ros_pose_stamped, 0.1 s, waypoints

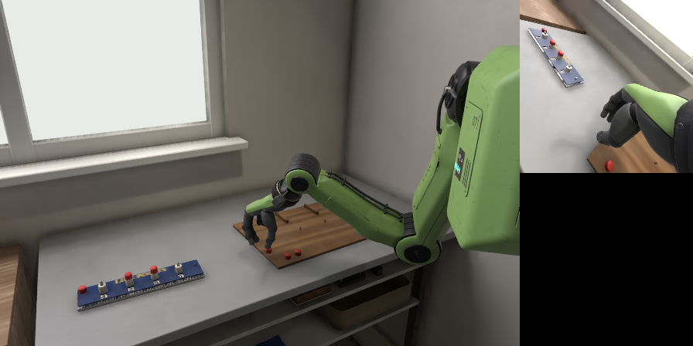R 476 -262 69, 1 0 -100, 91 -41 1, 26, tips 15 26 124, 24 68 125, 6 67 126, -10 40 66. Base. Camera 260 515 538, 25 -91 -34, -96 -26 -1
pose: {position: {x: 0.4755, y: -0.2617, z: 0.0691}, orientation: {x: 0.841, y: 0.542, z: 0.001, w: 0.002}}
gripper: {position: 0.0264}
thumb: {thumb_x: 0.0148, thumb_y: 0.0260, thumb_z: 0.1243}
index: {index_x: 0.0238, index_y: 0.0676, index_z: 0.1254}
middle: {middle_x: 0.0062, middle_y: 0.0673, middle_z: 0.1256}
ring: {ring_x: -0.0099, ring_y: 0.0403, ring_z: 0.0661}
base: {forward: 0.0000, left: 0.0000, turn_left: 0.000}

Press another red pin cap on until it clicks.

pose: {position: {x: 0.4757, y: -0.2618, z: 0.0687}, orientation: {x: 0.840, y: 0.542, z: -0.001, w: 0.002}}
gripper: {position: 0.0271}
thumb: {thumb_x: 0.0147, thumb_y: 0.0262, thumb_z: 0.1243}
middle: {middle_x: 0.0057, middle_y: 0.0665, middle_z: 0.1254}
ring: {ring_x: -0.0099, ring_y: 0.0403, ring_z: 0.0659}
